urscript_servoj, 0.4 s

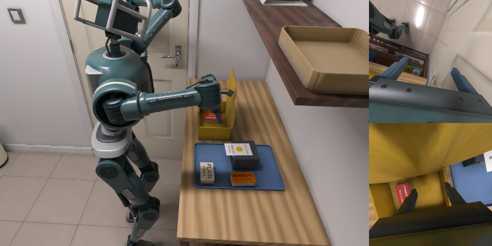R joints 101 6 -113 93 -101 69 -82, 480 25 976, 34 -3 -94, -13 -99 -1, 68. L joints 128 24 66 106 56 87 44, 58 589 1190, 0 0 -100, 0 100 0, 110. Torso joints 454. Base. Camera 204 -982 1750, 8 78 -62, 100 -9 2
servoj([1.7580, 0.1047, -1.9669, 1.6254, -1.7642, 1.2081, -1.4291]) # right
rq_move(97) # right
servoj([2.2270, 0.4155, 1.1477, 1.8552, 0.9698, 1.5112, 0.7597]) # left
rq_move(0) # left
set_torso([0.454])
set_base([0.000, 0.000, 0.0000])

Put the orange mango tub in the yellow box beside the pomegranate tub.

servoj([1.8010, 0.4108, -2.0341, 1.8457, -1.8313, 1.1556, -1.4999]) # right
servoj([2.2270, 0.4151, 1.1474, 1.8561, 0.9701, 1.5105, 0.7592]) # left
set_base([0.000, 0.000, -0.0001])
